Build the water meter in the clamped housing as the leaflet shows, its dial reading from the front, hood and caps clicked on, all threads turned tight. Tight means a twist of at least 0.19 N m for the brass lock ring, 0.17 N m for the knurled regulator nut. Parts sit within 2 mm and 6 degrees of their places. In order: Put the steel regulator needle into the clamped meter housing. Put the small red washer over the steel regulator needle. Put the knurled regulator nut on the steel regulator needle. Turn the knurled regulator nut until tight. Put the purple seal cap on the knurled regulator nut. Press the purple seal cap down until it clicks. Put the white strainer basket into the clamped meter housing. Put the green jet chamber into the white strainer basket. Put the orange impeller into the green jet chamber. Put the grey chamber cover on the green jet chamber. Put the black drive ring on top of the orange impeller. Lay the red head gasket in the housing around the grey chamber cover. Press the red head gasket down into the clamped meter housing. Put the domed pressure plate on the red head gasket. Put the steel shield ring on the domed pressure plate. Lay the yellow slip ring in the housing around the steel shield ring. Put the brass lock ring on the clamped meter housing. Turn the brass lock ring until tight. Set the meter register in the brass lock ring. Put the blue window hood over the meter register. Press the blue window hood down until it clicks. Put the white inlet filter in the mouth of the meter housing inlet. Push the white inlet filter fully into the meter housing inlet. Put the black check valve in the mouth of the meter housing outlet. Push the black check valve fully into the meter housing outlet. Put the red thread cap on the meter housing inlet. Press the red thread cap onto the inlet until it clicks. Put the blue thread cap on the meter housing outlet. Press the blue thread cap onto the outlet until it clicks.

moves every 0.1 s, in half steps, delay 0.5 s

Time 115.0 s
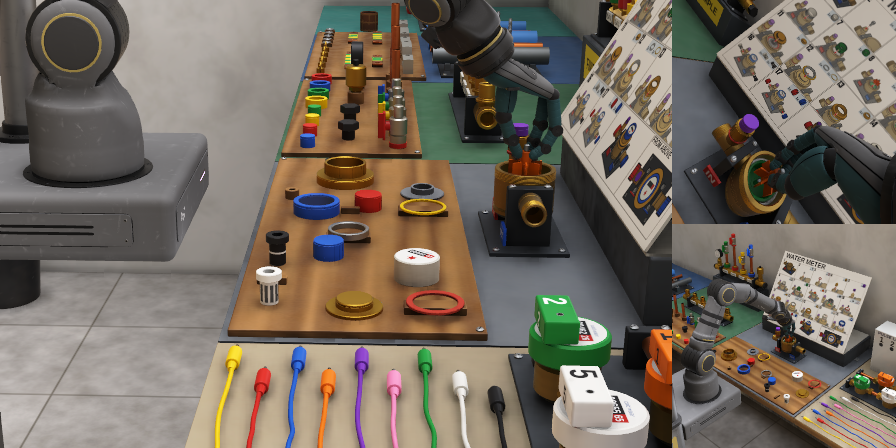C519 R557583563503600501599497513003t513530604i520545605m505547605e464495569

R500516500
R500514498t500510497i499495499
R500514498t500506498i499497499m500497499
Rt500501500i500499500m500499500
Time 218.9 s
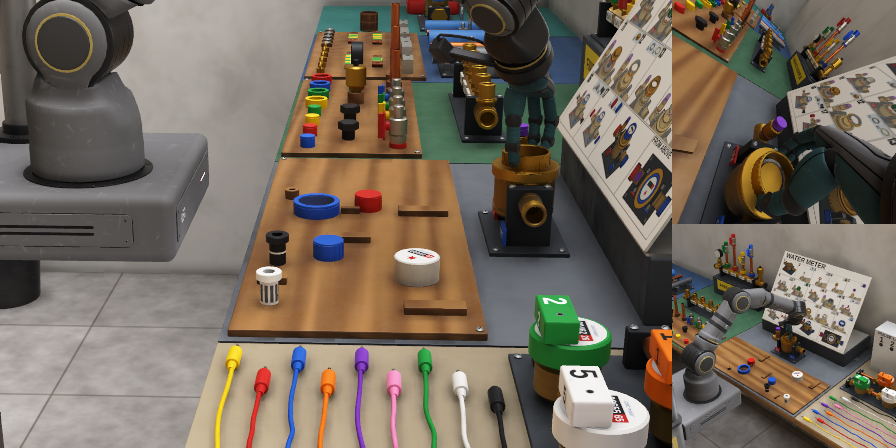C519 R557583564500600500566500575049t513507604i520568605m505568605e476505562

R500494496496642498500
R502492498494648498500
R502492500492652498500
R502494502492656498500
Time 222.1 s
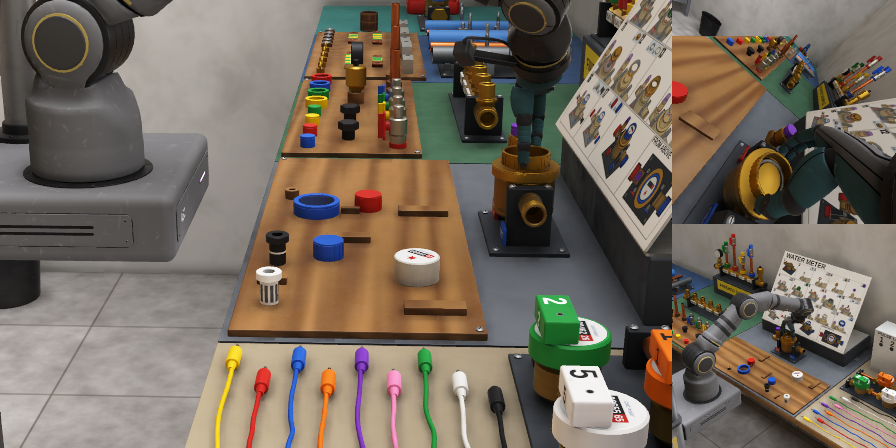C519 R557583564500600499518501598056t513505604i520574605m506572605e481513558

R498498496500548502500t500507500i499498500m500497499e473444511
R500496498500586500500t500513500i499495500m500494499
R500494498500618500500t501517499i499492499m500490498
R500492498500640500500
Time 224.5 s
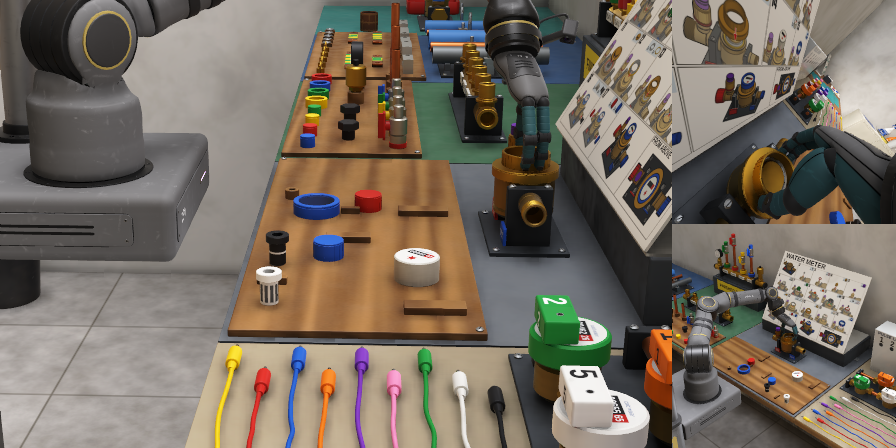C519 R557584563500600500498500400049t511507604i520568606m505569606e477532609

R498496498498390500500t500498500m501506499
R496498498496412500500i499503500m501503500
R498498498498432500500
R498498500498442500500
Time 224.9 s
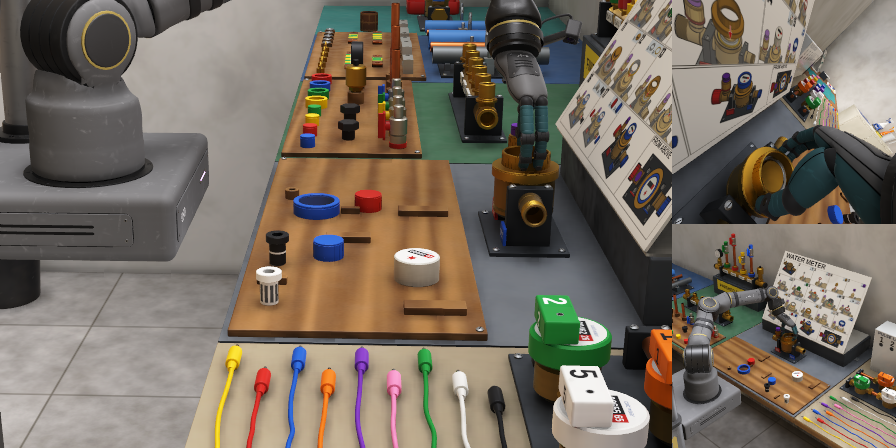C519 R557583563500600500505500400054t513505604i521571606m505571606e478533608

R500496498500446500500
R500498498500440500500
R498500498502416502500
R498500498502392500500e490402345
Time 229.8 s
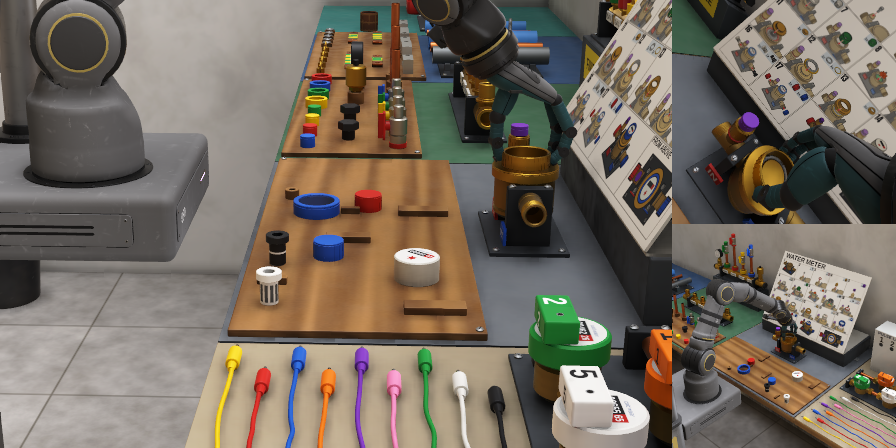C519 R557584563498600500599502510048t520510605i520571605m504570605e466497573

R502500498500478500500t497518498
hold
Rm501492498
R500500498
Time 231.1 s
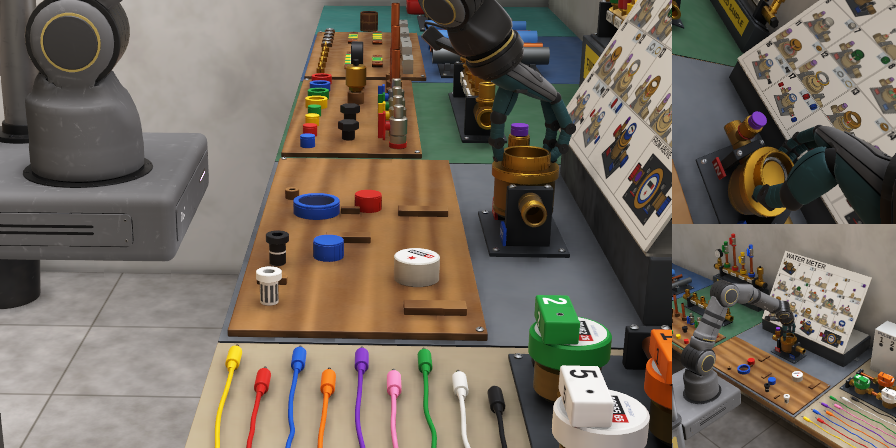C519 R557583564498600500596502528047t520510605i520570605m504571605e467497568

R502498492498556500500t506518497
R502498496498546500500t508518497
R502498498498536500500
R500500500500494500500t510518497
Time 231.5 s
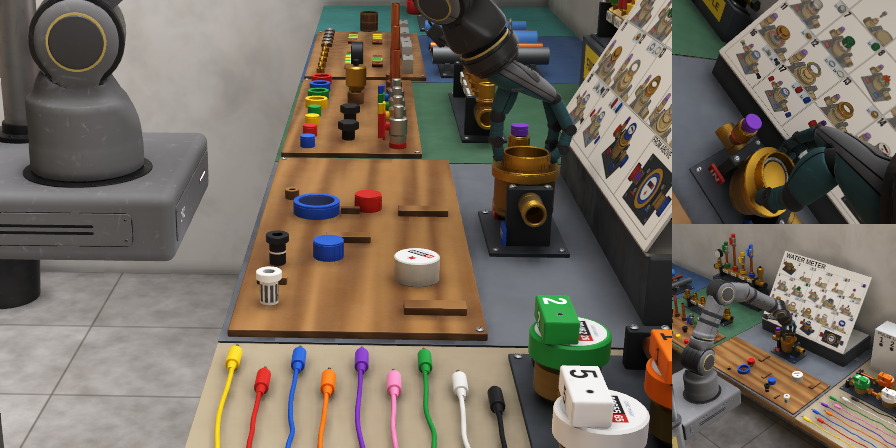C519 R557583564497600500599503510048t515510605i522569606m505571605e466497573

hold
R500500498502482500500
Ri497491499m499491498
hold
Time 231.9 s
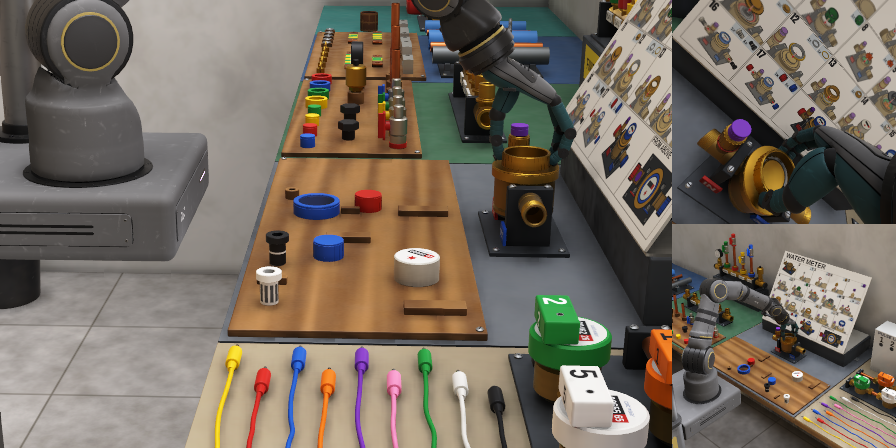C519 R557583563497600500598503482048t512510605i521570605m505571605e466498582

Rt505513498i498493500m500494499
R500498502t501504500i500498500m501499500
Rt500499500i501501500m501501500
Rt500499500i501501500m501502500
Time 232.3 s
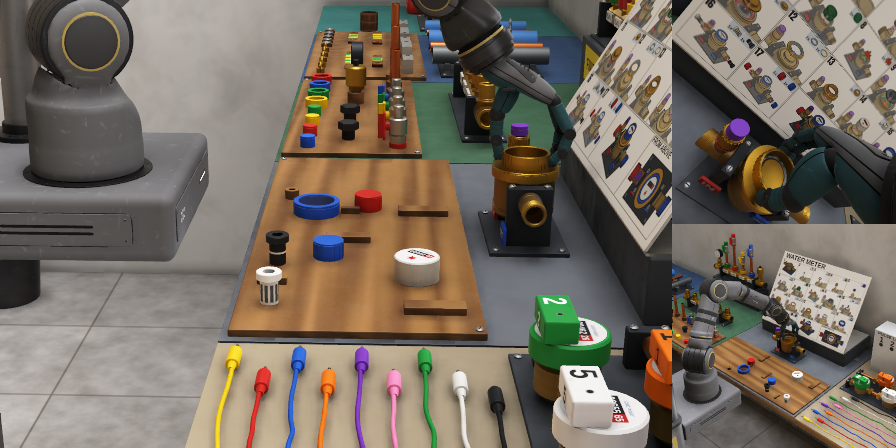C519 R557583563497600500599503485048t515510605i521571605m505571605e465498581

R500498500t500498500i500502500m500502500
Rt500498500i500503500m500502500
Rt500494500i500505500m500505500
Rt499495500i499503500m501504500
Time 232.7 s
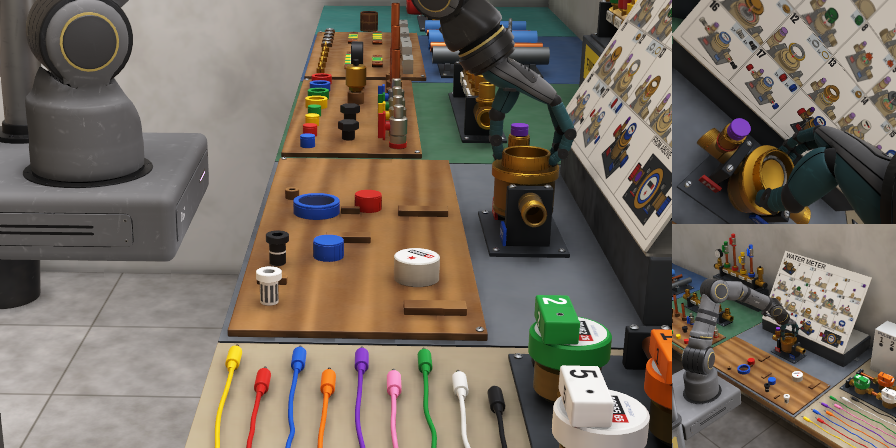C519 R557583563497600500599503486050t515509605i521571605m504571605e466497580

Rt498497500i499501500m501501500
hold
hold
hold
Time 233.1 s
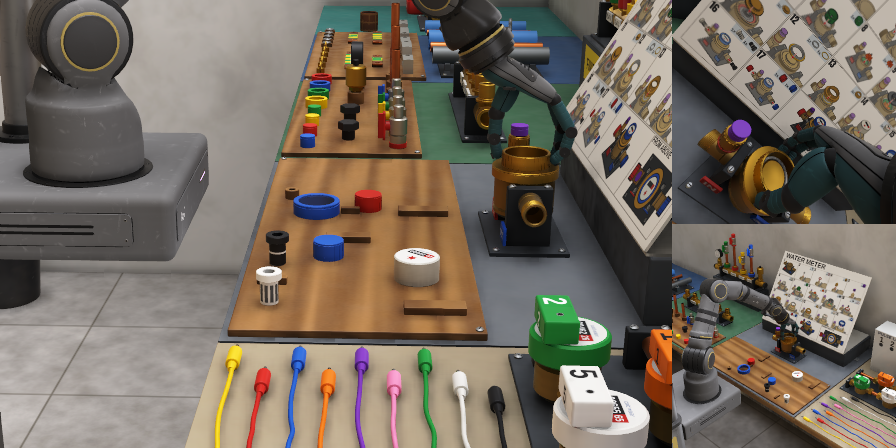C519 R557583564497600501599503485055t515507605i521574605m504574605e465497581

R502500498
hold
hold
R500500498
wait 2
R500474498500498500500i500499500
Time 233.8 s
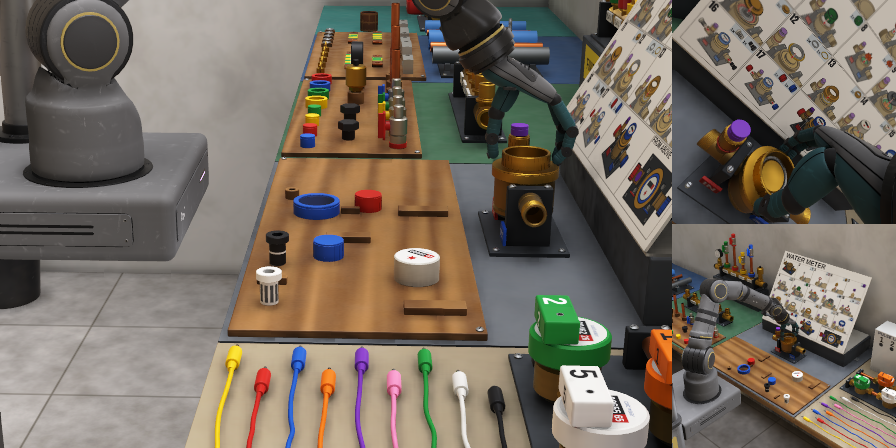C519 R557583564497600500599503485061t513503605i520576605m505576605e465497581

R496452494500492500500t500505500i499497500m500497500
R479442475500480498500t500502500i500498500m500498500
R460452452500470498500t500505500i500496500m500497500
R441480429500462496500t499499500i500500501m500500501
R430508416500458496500i500501500m500501500
R422532410500458496500m500501500
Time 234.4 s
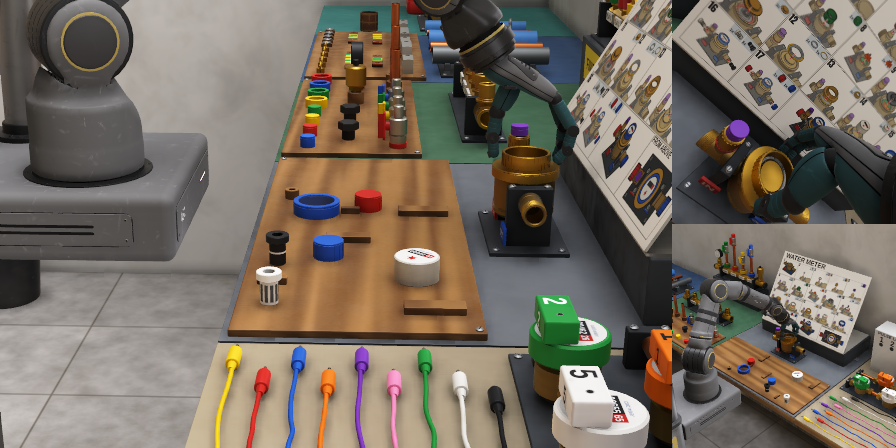C519 R557582563497600500599503486061t513503605i520576605m505576605e465497581

R419546406500458496500t500499500
R419552404500460498500e499502448
R419554402500460498500
R419556402500462498500
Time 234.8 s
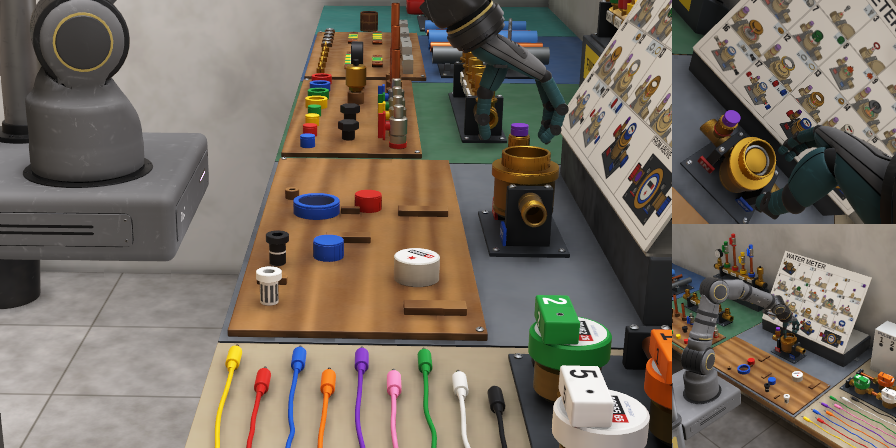C519 R551576556498600500600502501056t513506605i520573606m505574606e460493574

R419558404500462498500
R426552412500466500500
R438544427500472500500
R458530450500480500500
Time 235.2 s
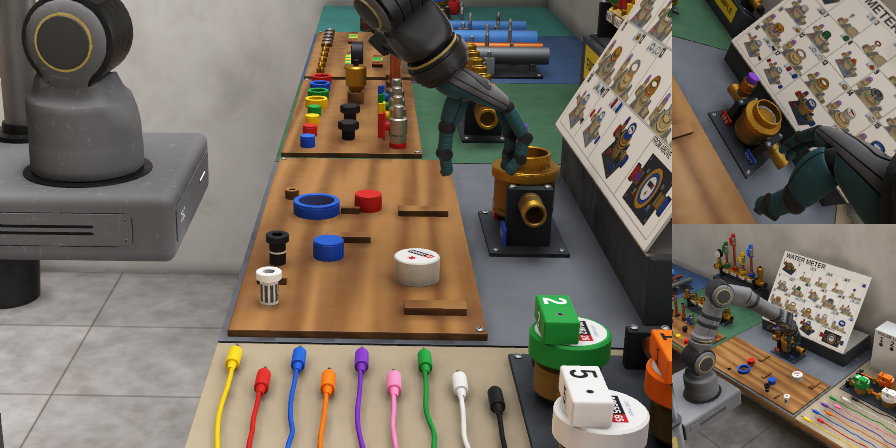C519 R539582542499600500598500522057t513505605i520574605m505574605e456491563

hold
hold
hold
hold
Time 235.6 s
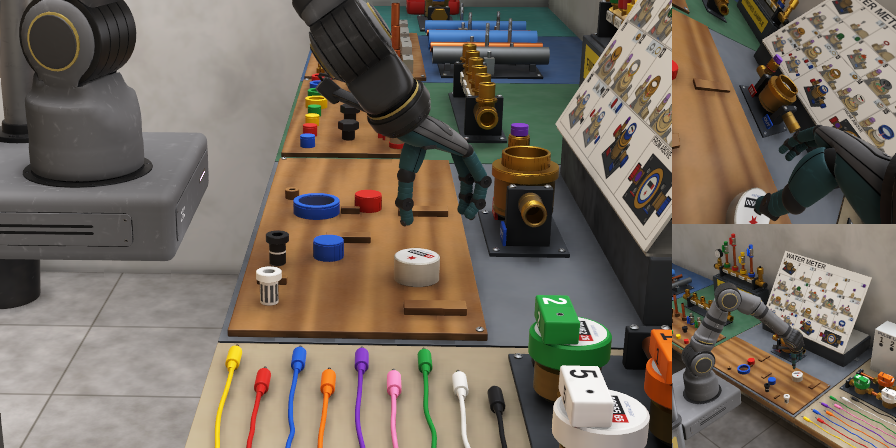C519 R527591528500600500592500540058t513505605i520574605m505574605e459494556

hold
hold
R500512500
R500524502498502502500
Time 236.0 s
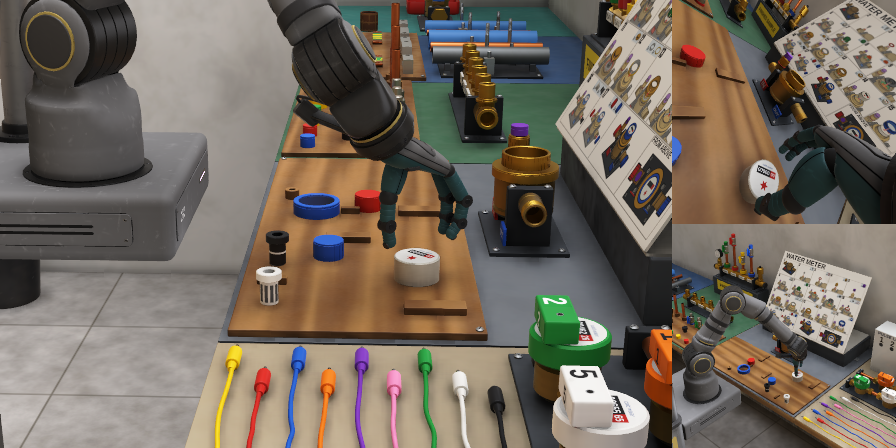C519 R523594523500600500589499546058t513505605i520574605m505574605e461496551

R498536502
R500538502t500502500i500496500m500497500
R500530500t500504500i500494500m500495500
R500518500i500494500m500495500
R500508500t500504500i500495500m500495500
R500504500t500504500i500495500m500495500
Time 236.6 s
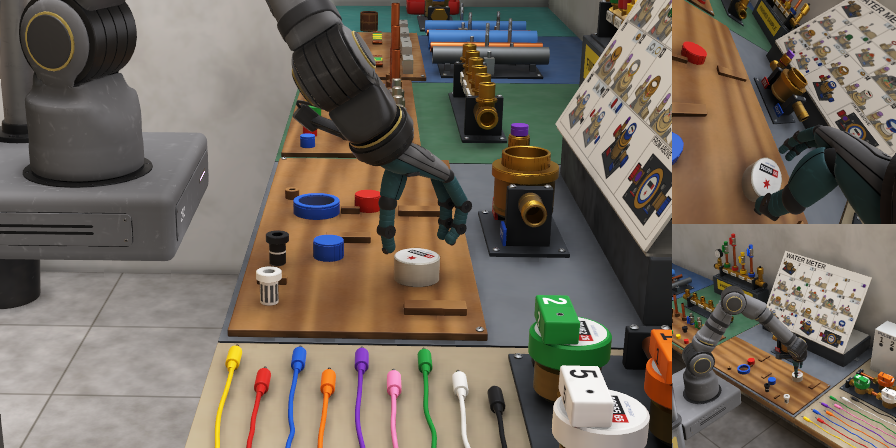C519 R523596523500600500589500546058t513505605i520574605m505574605e462496551

Ri500495500m500495500
Rt500499500i499500500m500495500
Rt500501500i499500500m500499500
Rt500508499i500497500m500498499
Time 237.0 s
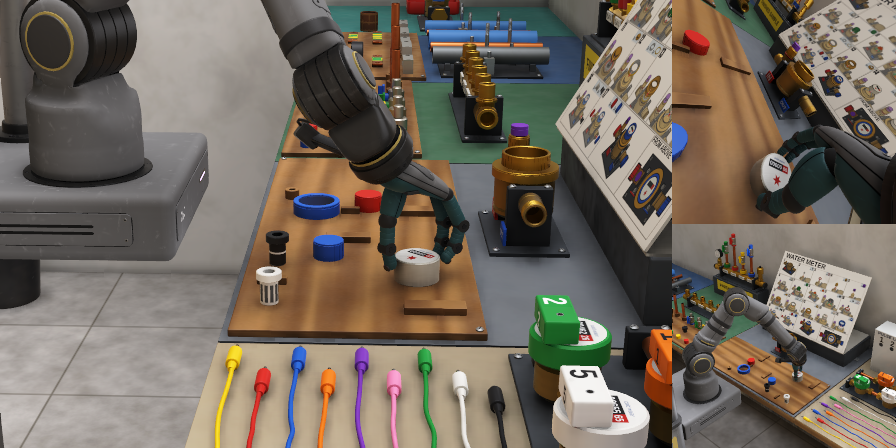C519 R523600523499600499589501546049t513508605i520568605m505570605e464498550

Rt501515498i500493499m500495498
Rt501518498i500492499m500493498
Rt501516498i499492499
R500500502t501517498i499490499m500491498
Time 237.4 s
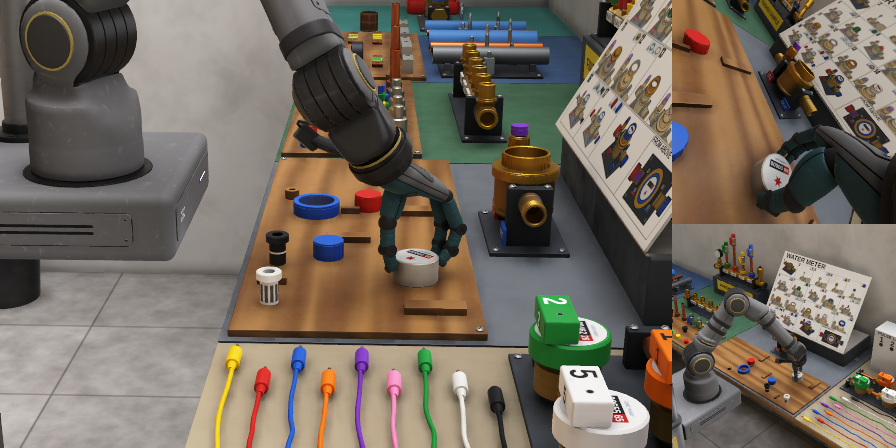C519 R523601523499600499589501546045t513508605i520566605m505565606e464498550

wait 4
R508480508500502500500
R517460519500508500500
R530446534500518500500
R542440546500530500500
R553440561502538500500
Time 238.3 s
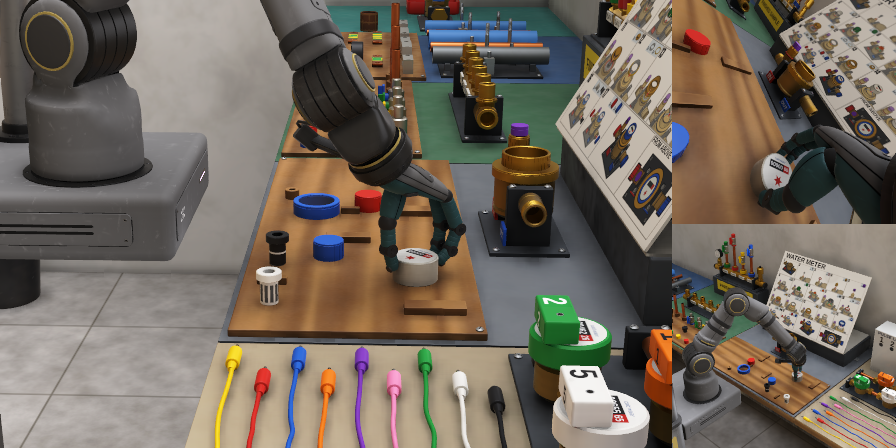C519 R523601524499600499589501546041t513511605i520564605m505564605e464498550

R563436571502544498500
R570432580500548498500
R576430586500548498500
R580428588500550498500
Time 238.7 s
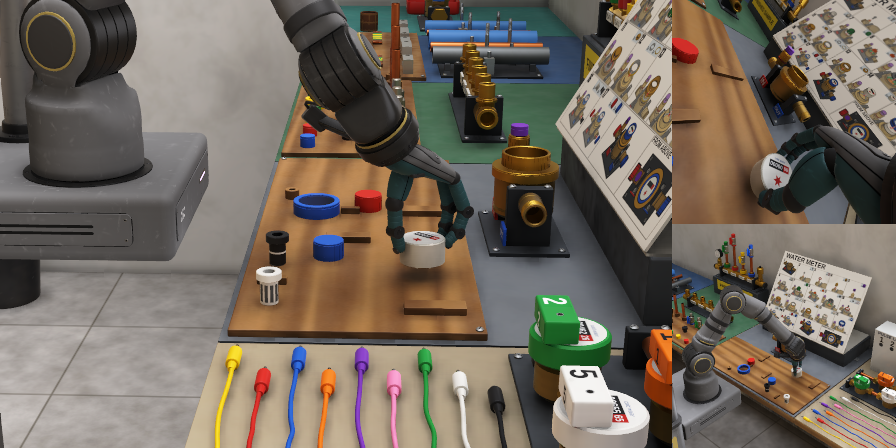C519 R525595527499600499591501541041t513511605i520564605m505564605e462496552

R582428590500550498500
R580432588500550498500
R576438584500550498500
R568454578500550498500t502518497
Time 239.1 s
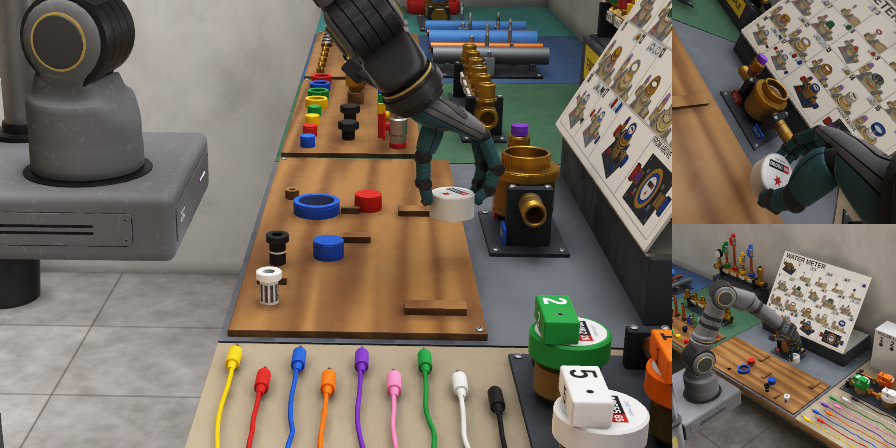C519 R535586537499600500598501519041t513511605i520564605m505564605e457492560

R561472569500550498500
R549500557500546498500
R536524542500540498500e534542582
R521528525
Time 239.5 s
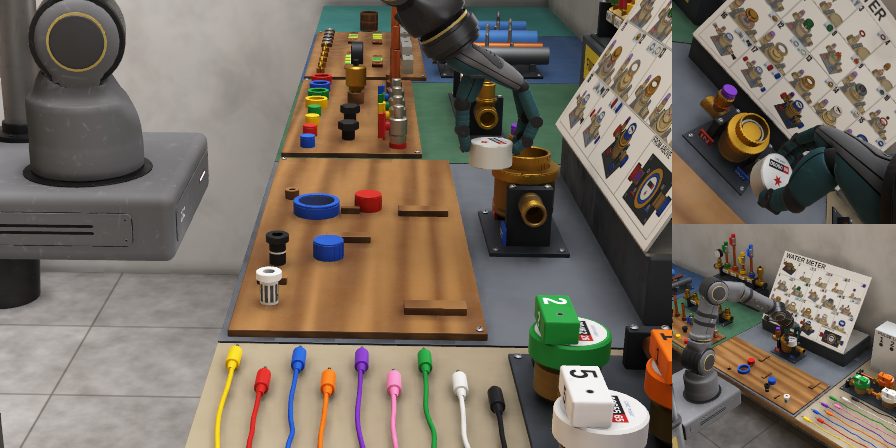C519 R546575551499600500600501494041t513511605i520564605m505564605e455490569

R509520512500516498500
R504508502
hold
hold
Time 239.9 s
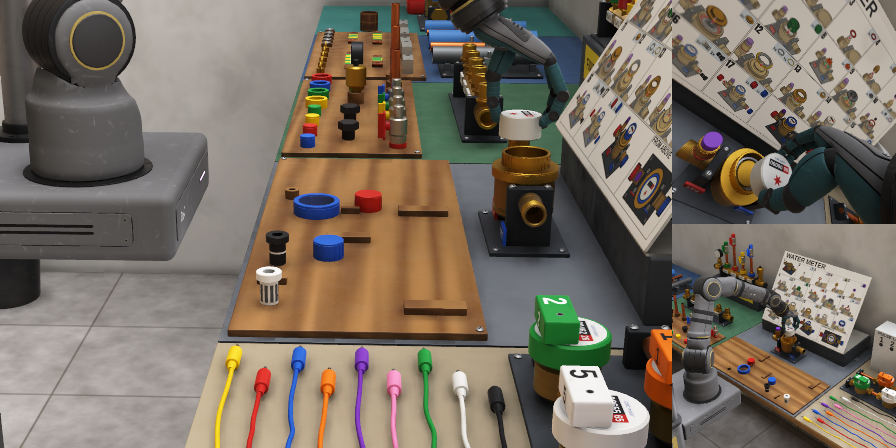C519 R555572561499600500595501469041t513511605i520564606m505564605e459494582

hold
hold
hold
hold
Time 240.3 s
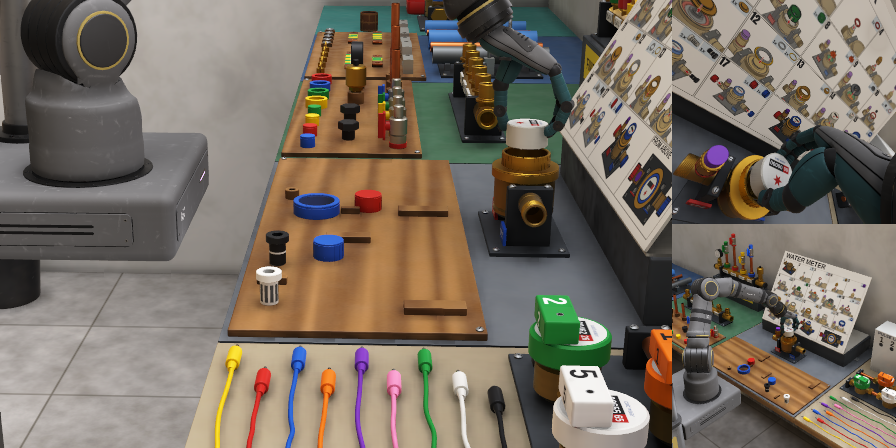C519 R557575563500600500592500460041t513511605i520564606m505564605e462498590

R500500498
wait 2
R500502498
R500508498
R500512496502498500500
R500514496504498500500
R500514496
R500514498
R500516498
R500518498t501517497m500493499
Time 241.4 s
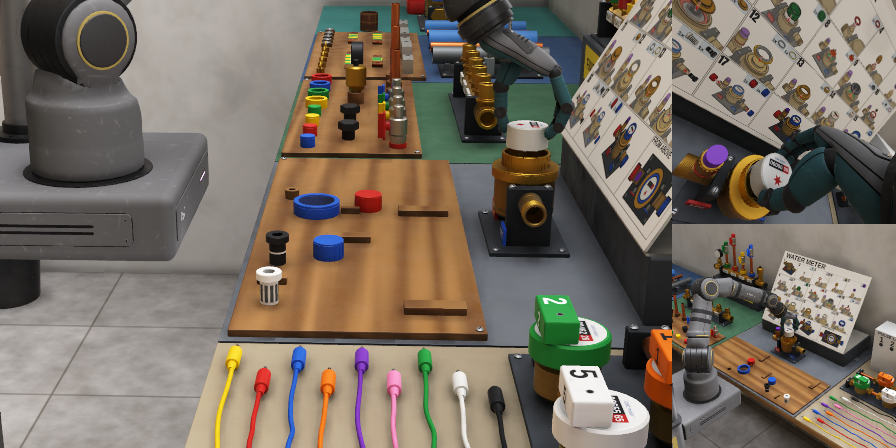C519 R557576563500600500592500460041t513511605i520564606m505564605e462498590

R500514498t500508499i499496499m500497499
R500510498t500499500i500501500m500500499
Rt500499500m500501500
Rt500499500i500502500m500502500
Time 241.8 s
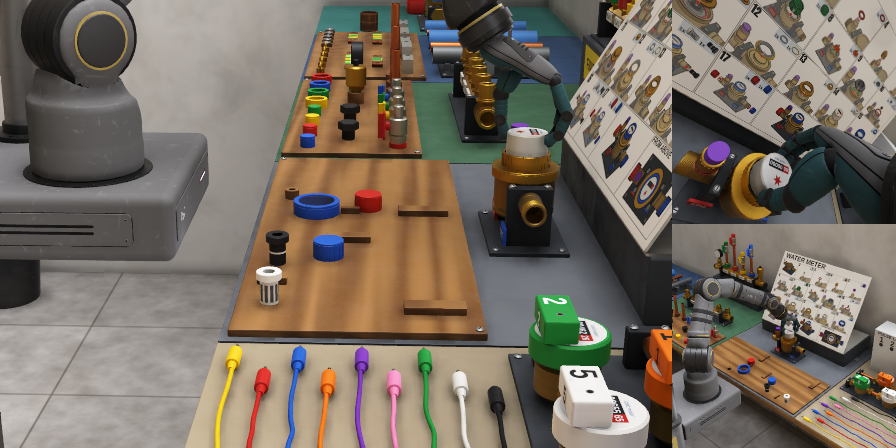C519 R557578563500600502592500461041t513511605i520564606m505564605e463498589

Rt500498500i500502500m500502500
Rt500497500i500503500m500503500
Rt500496500i500503500m500503500
Rt500499500i500504500m500504500
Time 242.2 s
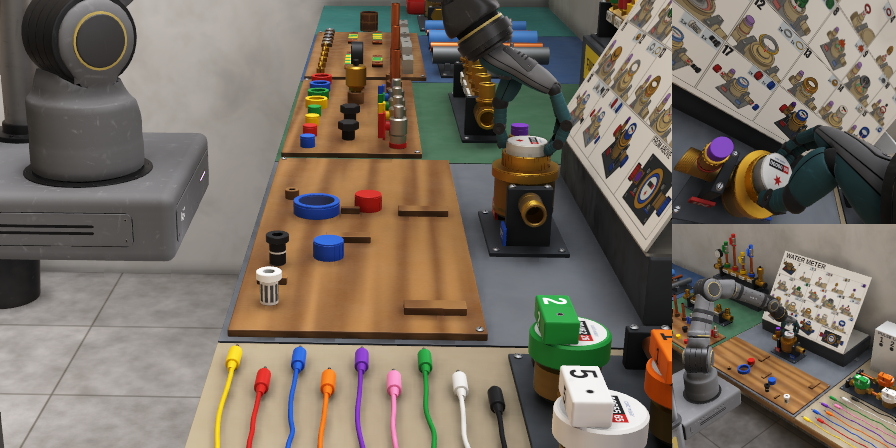C519 R557580563500600502592501461043t513510604i520565605m506565605e464499588

Rt500501500
hold
hold
R498472500500504500500t499497500i500504500m500504500
R492448500500510500500t499493500i500507500m500508500
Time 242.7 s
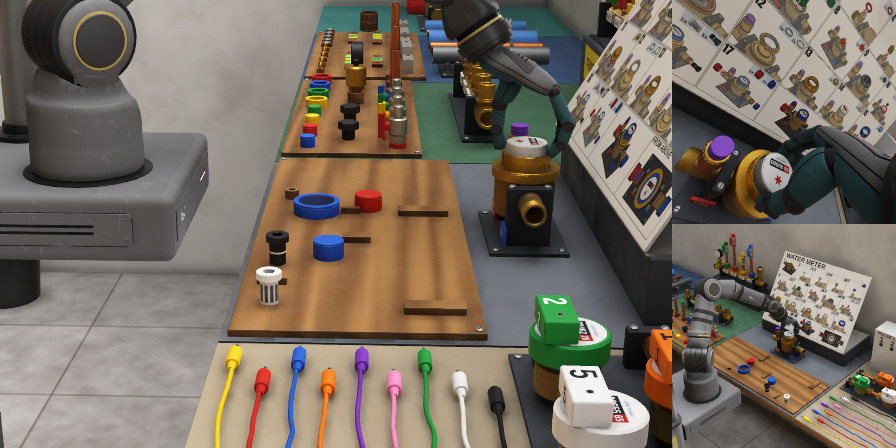C519 R557581563500600502592501461051t513506605i520569606m506569605e464499588

R468438506500522500500
R439450515498536502500t500496500m500504500
R411480524498546502500
R393508527498550502500
R380532530498550500500
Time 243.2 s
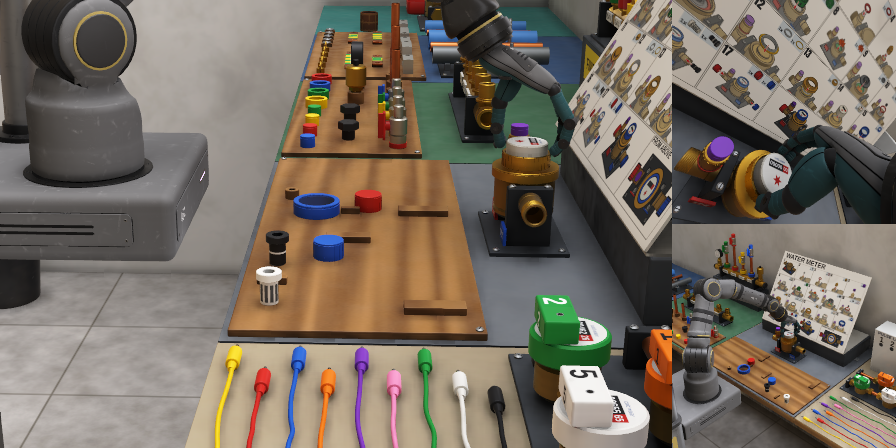C519 R557579563500600502592501460056t513505605i520574606m506573605e464499589

R370546532498550500500
R366552531498550500500e407538589
R364554531498548500500
R362556531498548500500
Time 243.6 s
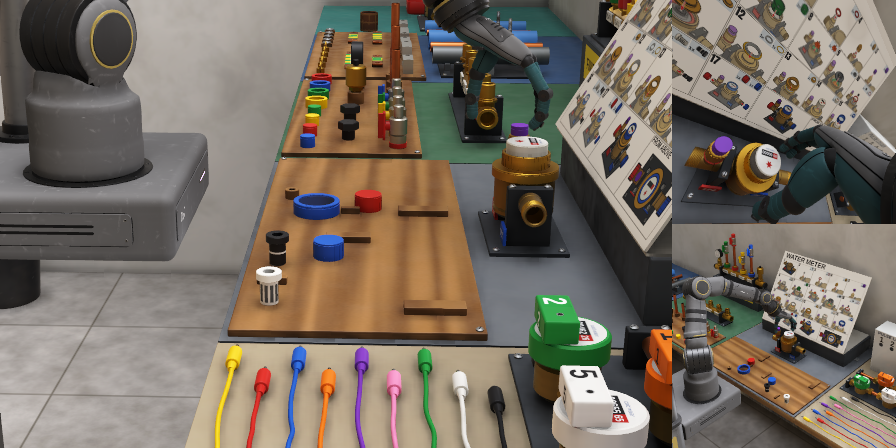C519 R548573565500600501583501445066t513500605i520578606m506579605e456497595

R364556531498550500500
R374556528500552500500
R389554524500552502500
R405554521500542502500
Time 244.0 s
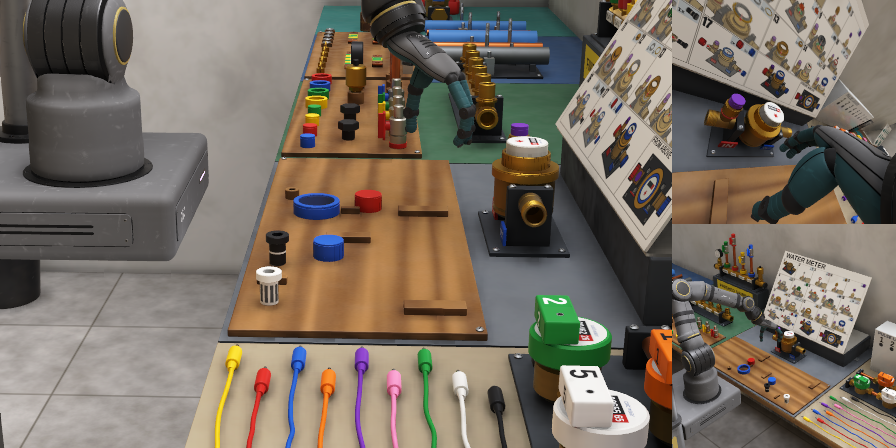C519 R529579570500600501566500425066t513500605i520578606m506579605e443499607

R423554516500530502500
R447540509
R472524505
hold
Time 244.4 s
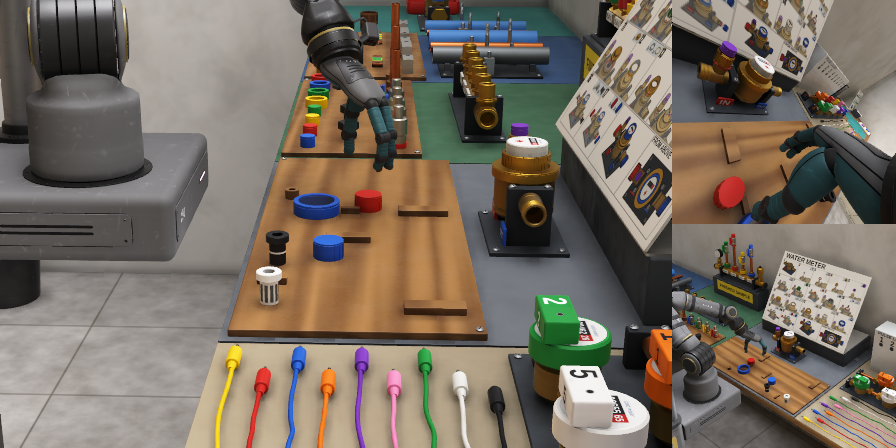C519 R509588575501600500545500411066t513500605i520578606m506579605e428507618

hold
hold
hold
hold
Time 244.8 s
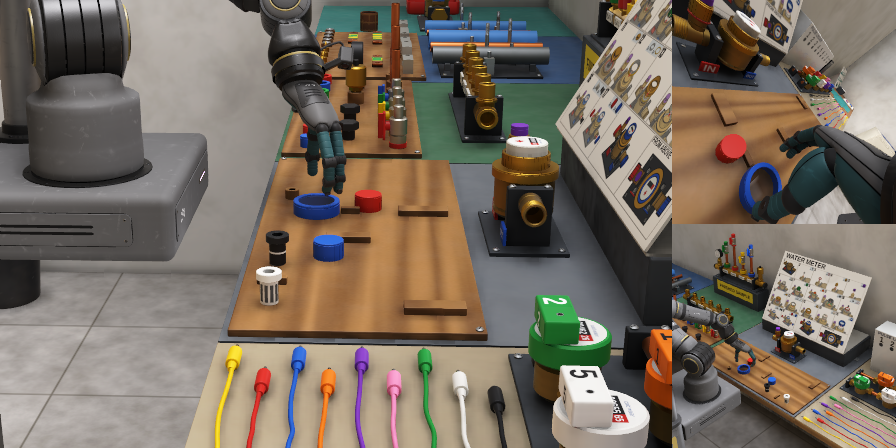C519 R497595578500600500530500405066t513500605i520578606m506579605e420513622

R500512498
R500524500
R500534500
R500536500t500502500i500498500m500497500
R500528498t500504500i500496500m500495500
R502518498t500504500i500496500m500495500
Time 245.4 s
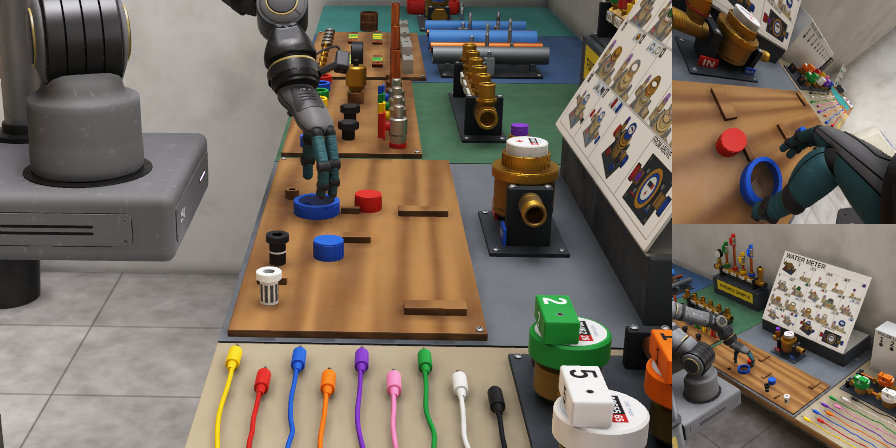C519 R496596578500600500530500405066t513500605i520578606m506579605e419513622

Rt500504500i500496500m500495500
R502504498t500504500i500496500m500495500
Rt500504500i500496500m500495500
Rt500501500i500496500m500498500
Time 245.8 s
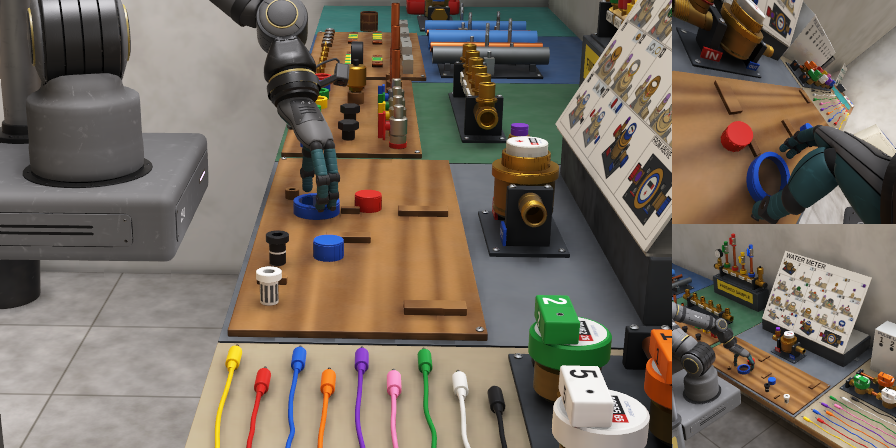C519 R496601578500600500530500405064t513501605i520577606m506577605e421514623

Rt500499500i500496500m500501500
Rt500504500i500499500m500498500
Rt500512500i499497500m500495500
Rt501518499i499494500m500492499
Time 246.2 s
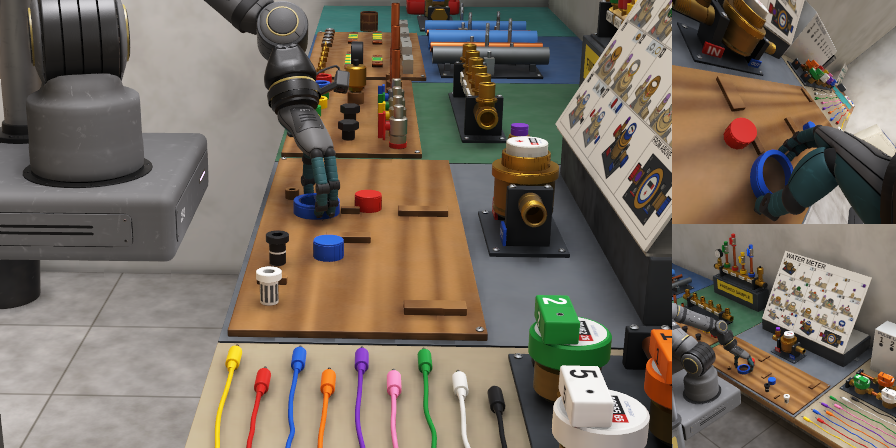C519 R496603578500600500530500405054t513505605i520572606m506571605e422515624

Rt501518499
Rt501517498i499491499m500491498
hold
Rm500490498
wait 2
R506478496500494500500
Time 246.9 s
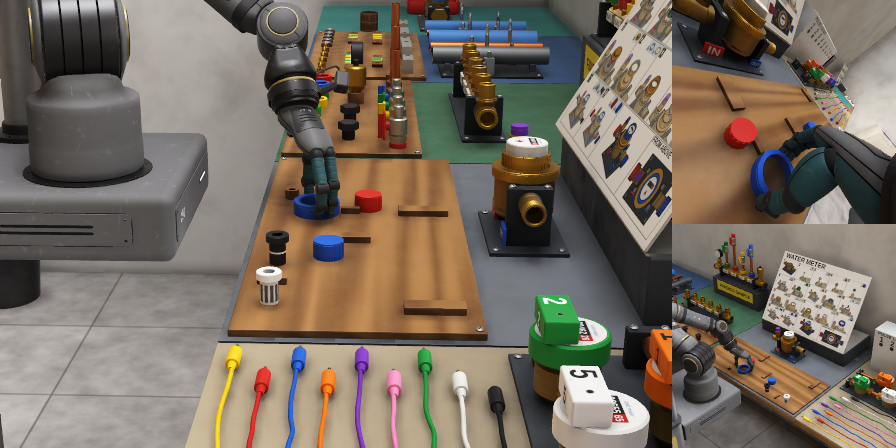C519 R496603578500600500530500405051t513507605i520570605m506570605e422515624

R516456493500488500500
R537438488500478500500
R559432483500470500500
R577434480500460500500
R591438477500454500500
R604440471500452500500
R614438468500450500500
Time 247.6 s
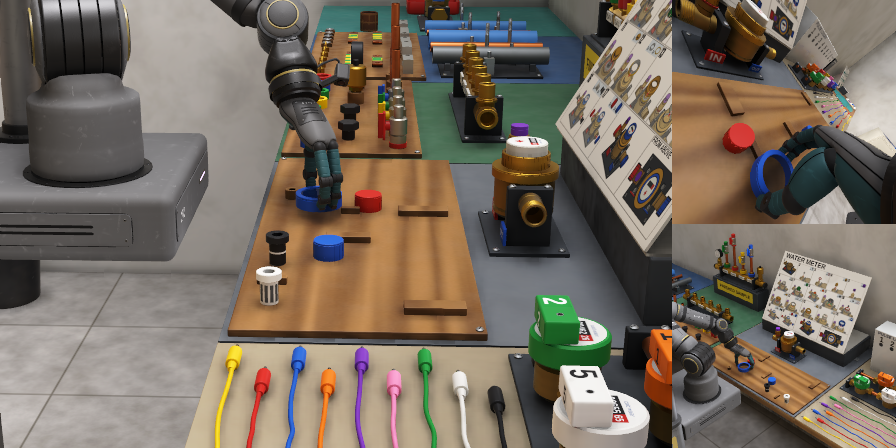C519 R497599578500600500533500406051t513507604i520569605m506570605e421514623

R622436466500450498500
R624436464500450498500
R626436464500450498500
R624436464500450498500
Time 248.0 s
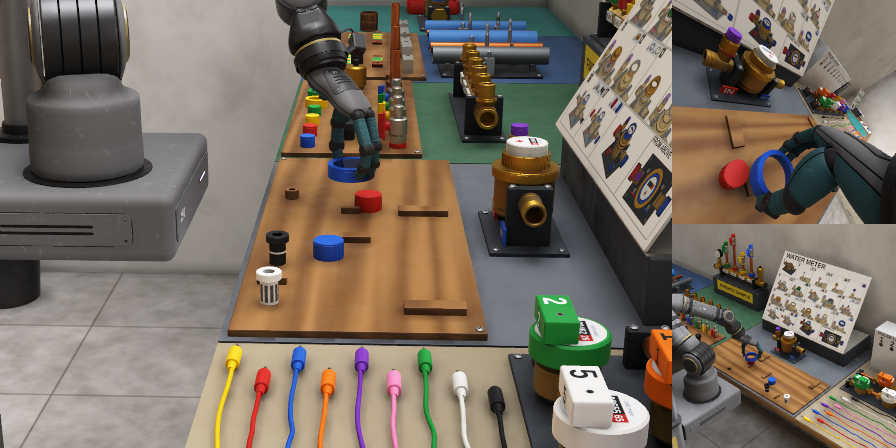C519 R509589576499600500552501414051t513507604i520569605m506570605e425508618

R620440466500450498500
R612446470500450498500
R603462473500450498500
R591478475500450498500
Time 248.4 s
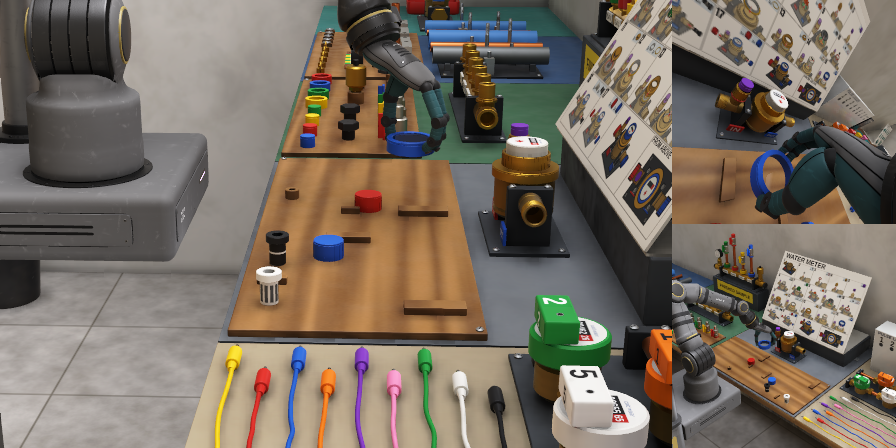C519 R527580571499600500572501431051t513507604i520569605m506570605e437499609

R573508480502454498500
R553530485502462498500
R532534492502474498500
hold
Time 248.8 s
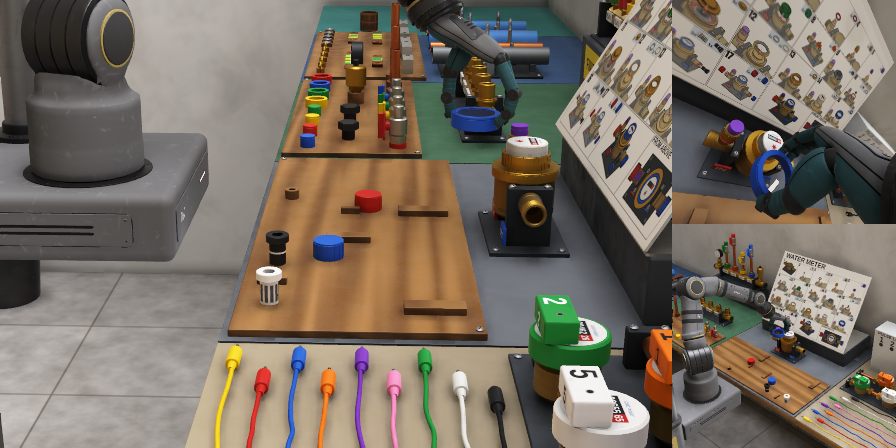C519 R545572566499600500588501452051t513507604i520569605m506570605e449494595

hold
hold
hold
hold
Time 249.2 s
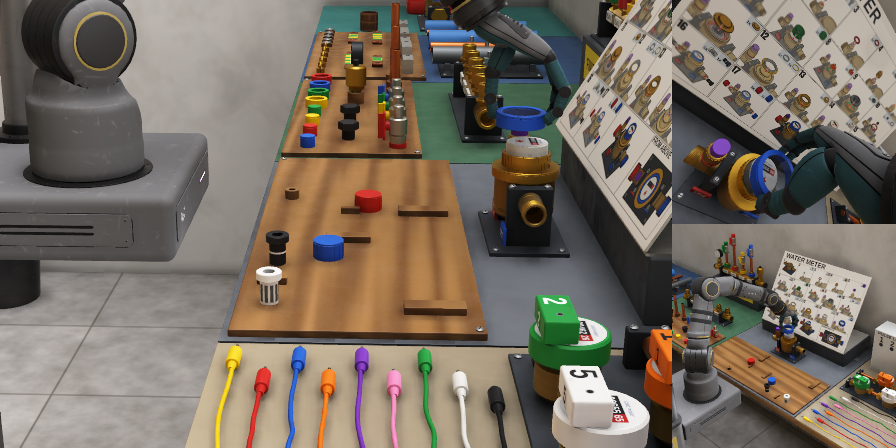C519 R556572563499600499596500474051t513507604i520569605m506570605e459494585

hold
R500502498
R500508498
R500512498
